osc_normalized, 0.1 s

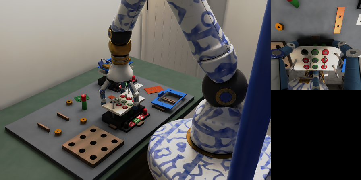R 432 -27 84, 0 0 -100, -50 -86 0, 109, tips 0 -62 147, 53 28 147, -57 33 147. Base. Camera -161 666 630, 53 -70 -48, -79 -61 2

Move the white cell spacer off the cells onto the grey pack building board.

[0.000, 0.000, 0.010, 0.000, 0.000, 0.000, -0.33, 0.000, 0.000, 0.000, 0.000, 0.000, 0.000, 0.000, 0.000, 0.000, 0.000, 0.000, 0.000]
